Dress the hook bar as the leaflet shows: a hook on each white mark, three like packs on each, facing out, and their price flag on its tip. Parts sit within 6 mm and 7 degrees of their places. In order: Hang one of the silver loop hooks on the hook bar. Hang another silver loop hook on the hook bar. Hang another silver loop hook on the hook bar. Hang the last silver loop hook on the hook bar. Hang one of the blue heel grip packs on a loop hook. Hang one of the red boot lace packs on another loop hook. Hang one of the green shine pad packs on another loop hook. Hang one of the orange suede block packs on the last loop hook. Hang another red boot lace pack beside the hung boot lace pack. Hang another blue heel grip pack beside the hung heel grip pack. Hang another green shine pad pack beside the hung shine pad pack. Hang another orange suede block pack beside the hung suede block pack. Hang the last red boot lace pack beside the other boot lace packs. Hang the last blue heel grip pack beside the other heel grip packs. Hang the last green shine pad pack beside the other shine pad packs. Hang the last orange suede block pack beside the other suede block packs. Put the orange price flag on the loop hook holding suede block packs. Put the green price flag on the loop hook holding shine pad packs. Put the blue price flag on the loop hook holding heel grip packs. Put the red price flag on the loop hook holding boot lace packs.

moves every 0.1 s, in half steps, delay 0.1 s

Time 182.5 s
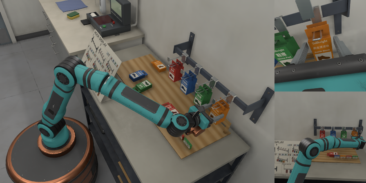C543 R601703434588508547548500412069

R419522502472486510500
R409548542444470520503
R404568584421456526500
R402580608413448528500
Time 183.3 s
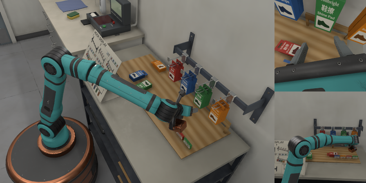C543 R572721454560559555580465451072

R411574616411430521500
R420572609412430518500
R439564585417436515500
R459554559427444510500
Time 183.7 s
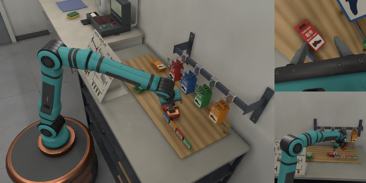C543 R557734474532589533593464507072

R478538532447460507500
R490524516465472503500
R495512506482486501500
hold
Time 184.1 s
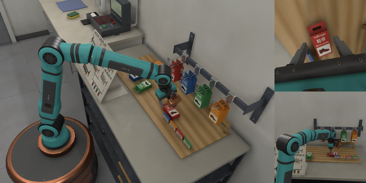C543 R552742482522597507587477544072

hold
hold
R503518499
R504538500
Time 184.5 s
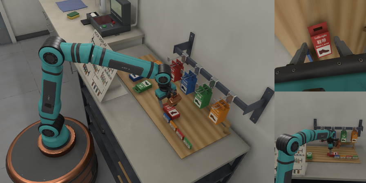C543 R552743482522598504586479547072

R509550500
R506544501
R504528502
R500514500
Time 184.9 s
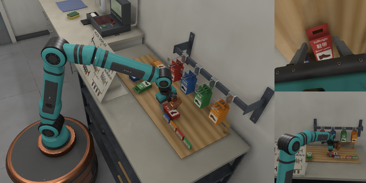C543 R553751482522598504586479547072

hold
hold
R497498501500500500491
hold
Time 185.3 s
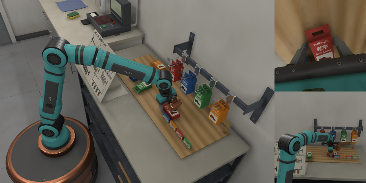C543 R554753482522598504586479547072

hold
R498498499500500500491
hold
hold
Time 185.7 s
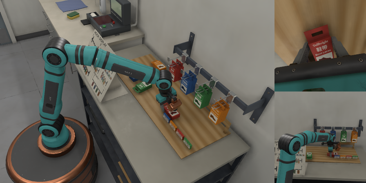C543 R554753482522598504586479547060

R498496499500500500491
hold
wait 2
R497486501
R497472501
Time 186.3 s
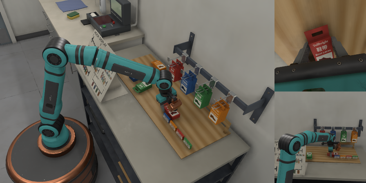C543 R554753482521598504586479547058

R490450497
R486436497505500496500
R488428514529502484500
R494426536557508470500
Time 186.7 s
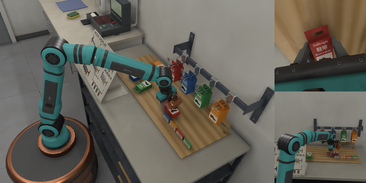C543 R553747482522597505586479547058

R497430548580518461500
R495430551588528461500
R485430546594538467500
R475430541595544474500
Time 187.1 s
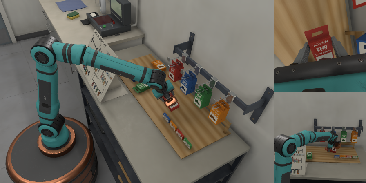C543 R552735489541583538582448525058

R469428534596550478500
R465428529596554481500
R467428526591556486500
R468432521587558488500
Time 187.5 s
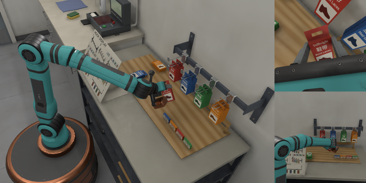C543 R548723496565546560572439468058

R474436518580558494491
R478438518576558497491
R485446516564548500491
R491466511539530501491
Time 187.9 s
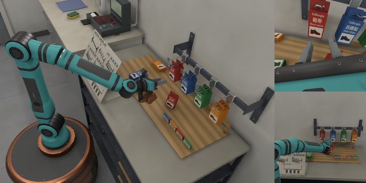C543 R544712500586514548550465421042

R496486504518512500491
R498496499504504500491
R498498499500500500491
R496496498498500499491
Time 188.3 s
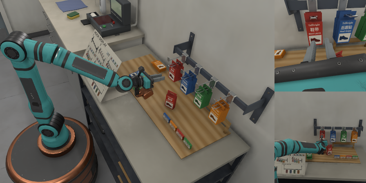C543 R543708501592507538539480410024

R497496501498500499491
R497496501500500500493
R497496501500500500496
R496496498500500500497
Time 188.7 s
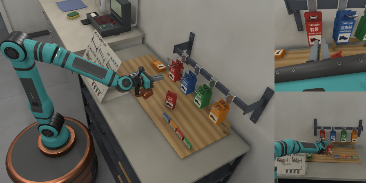C543 R543708501592507538539479410006

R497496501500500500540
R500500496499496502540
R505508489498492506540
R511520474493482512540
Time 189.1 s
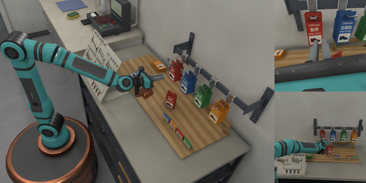C543 R543708501592507538539480410021

R517534462488474521532
R522546446484466532500
R521554438481462542500
R518556435479460551500
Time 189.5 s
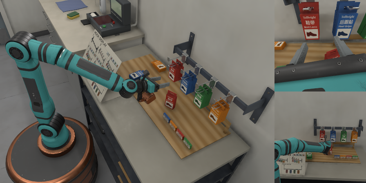C543 R546713495584520550553480418072

R520558440478464556500
R522558450477468557500
R524550470481476549500
R520536490487484536500
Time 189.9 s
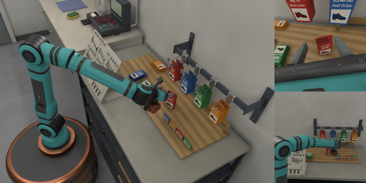C543 R550724485561550562575491434072

R511518501494492521500
hold
hold
hold
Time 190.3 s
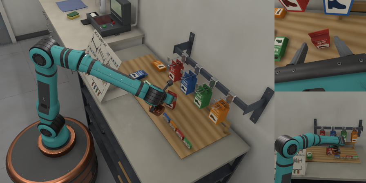C543 R553729483547563562580500440072

hold
R508510514500498500500
R518522527
R524530535
R521526532
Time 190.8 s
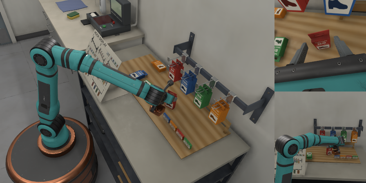C543 R554731485546563562580500440072

R513516520
R506508511
hold
R498498501499500498500
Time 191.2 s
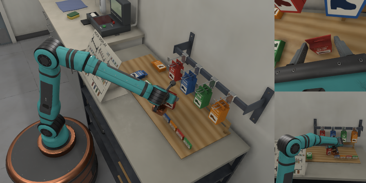C543 R557735489546563563580500440072

R498498501499500498491
hold
R498496501500500500491
R497496500
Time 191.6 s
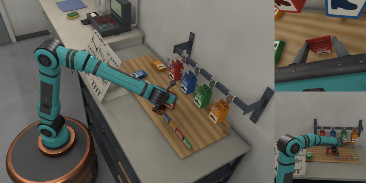C543 R558735490546563562580500440063

R497496500500500500493
hold
hold
hold
R497486500500500500492
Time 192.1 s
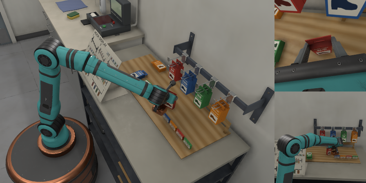C543 R558735490546563562580500441056

R496472501
R490450497
R482434496500502500500
R469420508498512501500
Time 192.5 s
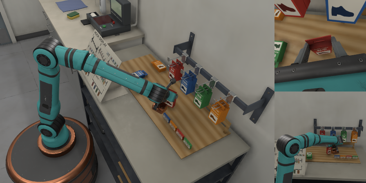C543 R557730489546563562580500440056

R456412525497524502500
R444404551494536502500
R438404566494544502500
R447410569499544499500
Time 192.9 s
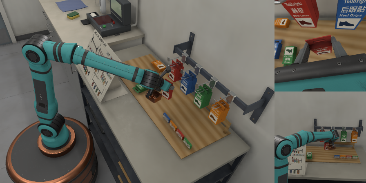C543 R550715495554565553570500429056

R463420561503540494500
R485440544503530492500
R498460530505522493500
R504478517
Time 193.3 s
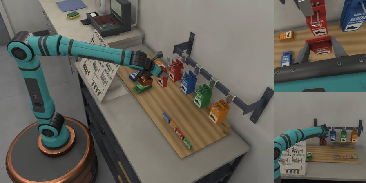C543 R544702505566564540552499415056

hold
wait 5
R497498498
hold
hold
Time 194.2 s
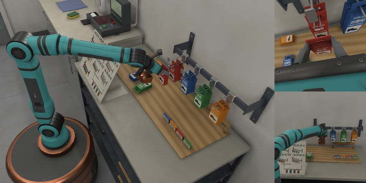C543 R545701506568562538549499413056

hold
R507490504500502500500
R518484508
R527486513
R530490517500500500500
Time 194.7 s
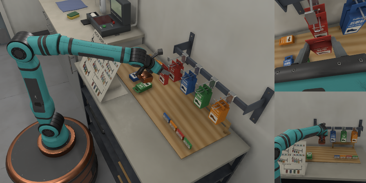C543 R546700506568563538549499413056

R527496517
R525502516
R520504513
R514502508
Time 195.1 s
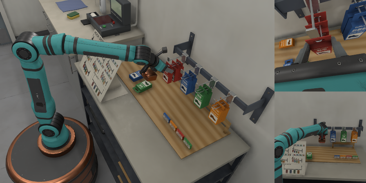C543 R552700509568563538549499413056

R504500505
R501500503
hold
hold
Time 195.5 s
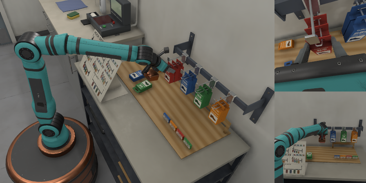C543 R554701510568563538549499413056

hold
R498498499500500500513
hold
hold
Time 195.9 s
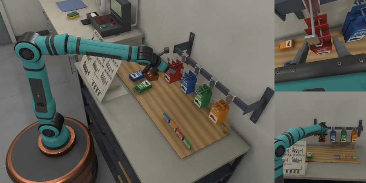C543 R554701510568563538549499413069

R496496500
R494496499
R487496495
R476498489
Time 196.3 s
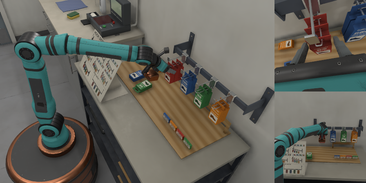C543 R554701510568563538549499413069

R457496478
R438496472497496501500
R420504478482474511500
R411516496464448523500
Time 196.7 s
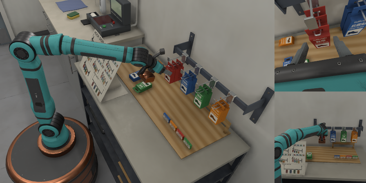C543 R546701507568563538550499413069

R411526518449424530500
R415530534445410531500
R422532550444404527500
R427534559445400520500
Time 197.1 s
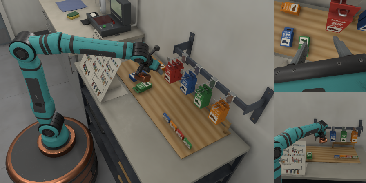C543 R531706510538583540583488445069

R434538571446398509500
R440540577449396499500
R450544584454394490500
R459546586460394486500
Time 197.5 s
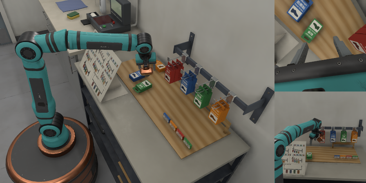C543 R521713522513596525598484508069

R470550584467392488500
R476550579471390492500
R484552574475388500500
R487552572479388503500
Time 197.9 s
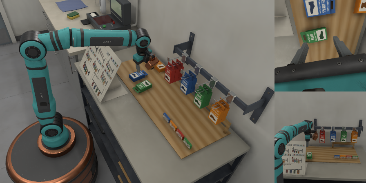C543 R516722536507599511571487570069

R492554570482388507500
R494556569486388508500
R496558568489388506500
R497558568493392505500
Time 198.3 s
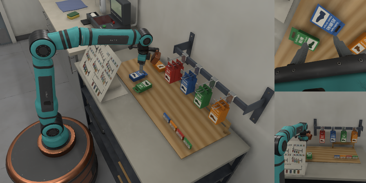C543 R515732548498600502510498599069

R497552560496404506500
R499542550497420506500
R498530535499442504500
R497518523501462503500
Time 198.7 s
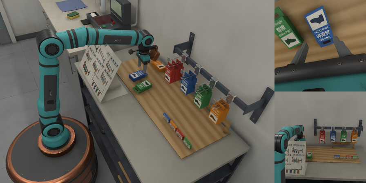C543 R515741559495600497455501589069

R497506510501480503500
hold
R499498502500498500500
hold
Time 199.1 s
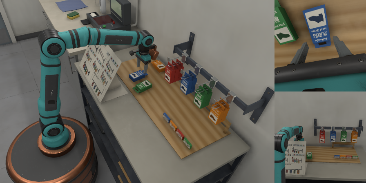C543 R515743561494600496444500583069

R497498501
R498502499
R496520499
R494538501
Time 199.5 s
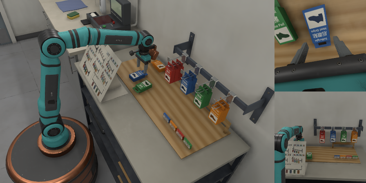C543 R515743561494600496444500583069

R493548500
R494544498
R496528499
R496514499
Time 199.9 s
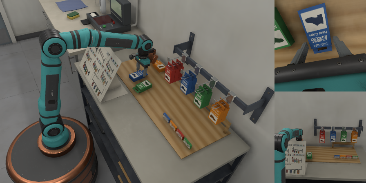C543 R514751561494600496444500583069

hold
R498500499
hold
R498498499500498500491
hold
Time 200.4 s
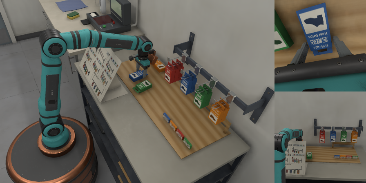C543 R514753561494600496444500583069

R497498501501500498491
R497498501501500498491
hold
R497498501500500500500
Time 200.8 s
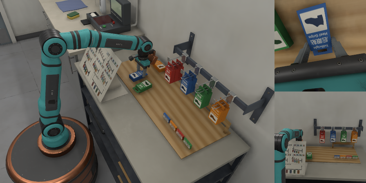C543 R514753561495600496443500582056

R498498499500500500494
hold
hold
hold
R497486501500500500492
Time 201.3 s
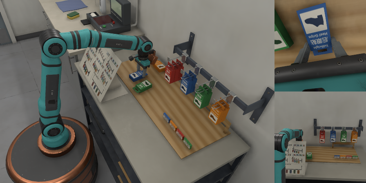C543 R514753561494600496443500582056

R497472501
R497450501
R499436497506500499500
R501424481535494495500
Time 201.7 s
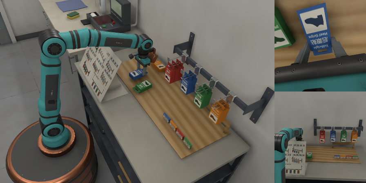C543 R514748561494600496443500582056

R506418460568490489500
R508410430587488480500
R511410408589492471500
R515414389578494463500
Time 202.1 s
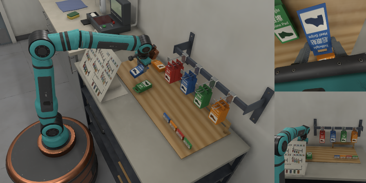C543 R515734553500594533438474574056

R519420375568498453500
R532430364554502444500
R544442357542508436500
R561456356531514434500
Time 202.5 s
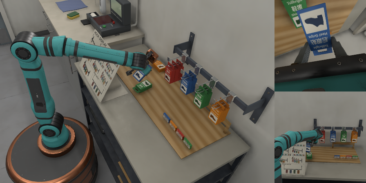C543 R519720531523570568428466560056

R570464355523522433500
R579466355519532437500
R585464354519542441500
R591462358520548446500
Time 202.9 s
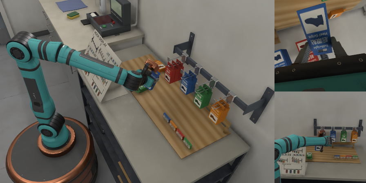C543 R532714506555544571426486566056

R596460364519552451500
R596458387517546458500
R590458416510536465500
R573464451507524473500
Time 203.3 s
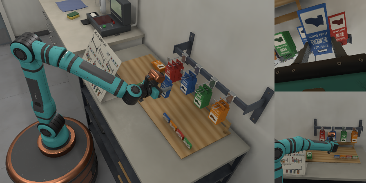C543 R549707483582517555445495583056

R553472476503514480500
R529484494
hold
hold
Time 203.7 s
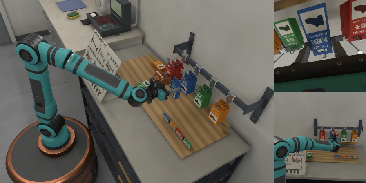C543 R558703478587507548452500588056

R499496502
hold
hold
hold
R505490507498500499500
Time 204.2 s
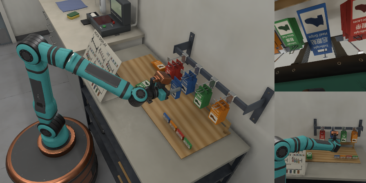C543 R558703479587507548452500588056

R516486513
R526486519
R529492518
R529496518
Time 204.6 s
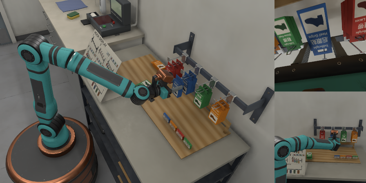C543 R562702481587507548452500588056

R524500518
R520502513
R513502509
R507502504
